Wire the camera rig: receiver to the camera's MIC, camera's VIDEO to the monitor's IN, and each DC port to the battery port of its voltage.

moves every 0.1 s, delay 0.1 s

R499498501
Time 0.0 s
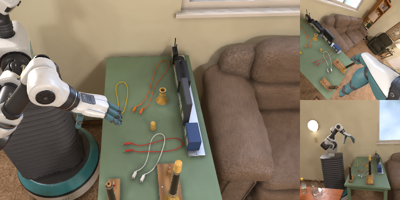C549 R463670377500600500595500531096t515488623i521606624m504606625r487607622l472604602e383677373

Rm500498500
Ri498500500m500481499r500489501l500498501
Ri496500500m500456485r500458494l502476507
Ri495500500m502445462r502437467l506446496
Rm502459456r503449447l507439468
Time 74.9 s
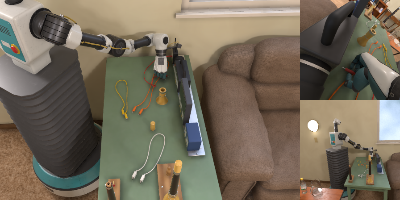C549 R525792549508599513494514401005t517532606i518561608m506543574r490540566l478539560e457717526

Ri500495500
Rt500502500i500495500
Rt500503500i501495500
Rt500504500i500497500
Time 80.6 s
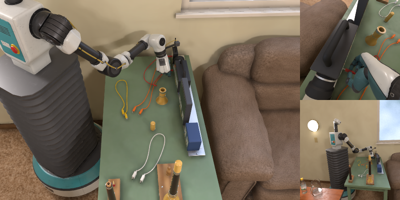C549 R534783550533585541498544410000t517537605i519555608m506545564r490542558l479541552e453731506

R502498500500509504500r500501498
R501498499500506503500i507473477
R501498498
hold
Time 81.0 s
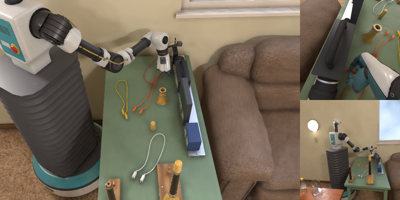C549 R535783551533586538489544411000t516537606i519555608m506545563r490543556l478542551e456729509

hold
R503498498499502501500
R504498499499504501500
R505497499500505502500
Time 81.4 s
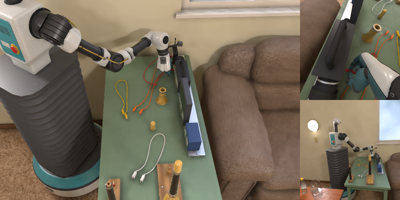C549 R535783551533587536486543411000t516537606i519555608m506545563r490543556l478542551e456728511

R506497499500504502500
R508497500500504502500
R508497500500504501500
R509497500
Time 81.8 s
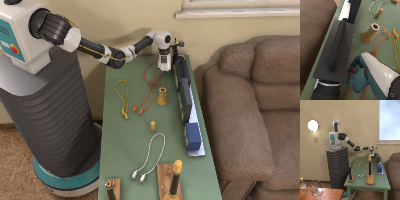C549 R536783550532588535480542412000t514538605i519555608m506545563r490543556l478542551e458725513

hold
hold
R505496501t510527479m500501499
hold
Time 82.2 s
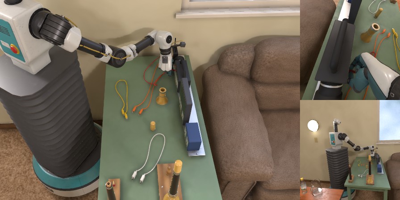C549 R537783550532588535480542412000t513538605i519555608m506545563r490543556l478542551e459724514

hold
R501496500
R498496500t508521485i505478484
R497497500t503508496i502491496
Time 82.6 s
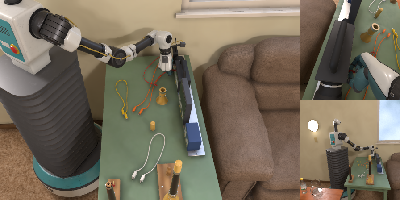C549 R537783550533588535480542412000t514538606i519555608m506545562r490543556l478542551e458725513

Rt500499500i500501500
Rt499497499i499503500
R499497501t499495499i498505499
Rt501489501i498510499m500499505r500498503l501498502
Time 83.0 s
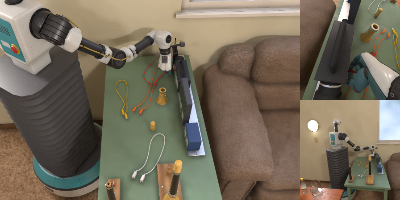C549 R537782550533588535480543412004t513534605i518560608m506545562r490543556l478542551e458725513

Rt503493501i499510499m500499506l500499503
Ri499506500m500500506r500498507l501498506
Rt502500500i500501500m500500506r500500504l500499505
Ri500498500m500499505r500500503l500500503
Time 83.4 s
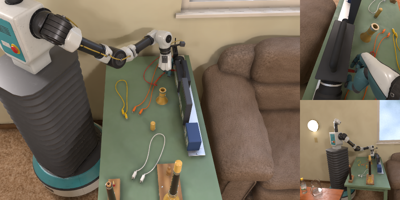C549 R537782551533588535480542412013t516528606i517567608m506545570r490541562l479539557e458725513

Rt501500500m500499504r500500502l500500502
Rm500500502
Rr500500502
Rm500500501r500500502l500500501
R496494498500500498500t499491501i499508500
R490486495500500495500r500499501
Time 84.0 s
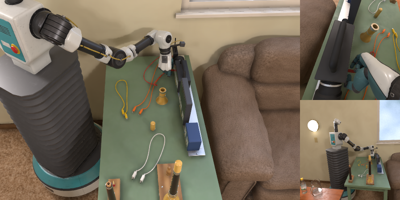C549 R536782550533588535480543412014t517526607i517567608m506544574r490541566l478539559e458726512

R480481491500499492500t499493500i499507500
R469479488500497489500
R464481486498493488500
R468483482494485492500
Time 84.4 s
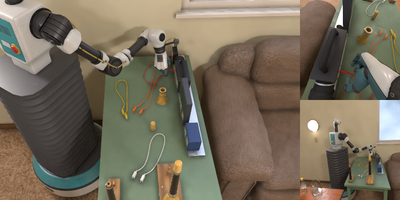C549 R528775547542583536488544411024t516519607i516574608m506544574r490540566l478539559e448736501

R474484477490477497500
R478486475488473500500
R480487475488473501500
R480486476488473501500
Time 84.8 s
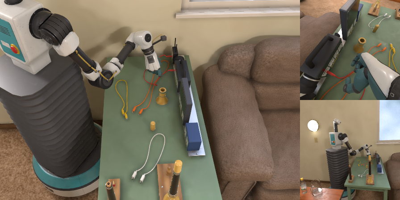C549 R518770538535586537519532407025t516519607i516574608m506544574r490540566l478539559e441741487

R480486477488473500500
R482488479489475500500
R484489482490478500500
R486491486491482501500
